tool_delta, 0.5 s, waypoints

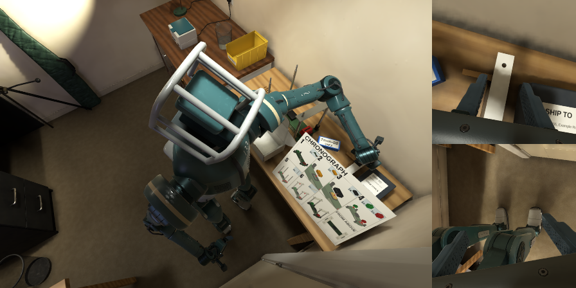R -112 1271 40, 38 90 23, -54 41 -74, 104. L 579 977 397, 45 85 27, 53 -1 -85, 48. Base. Camera 1896, -12 87 47, 99 13 0

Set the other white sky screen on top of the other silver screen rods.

R500500500 L469500566500500500500 B500500500
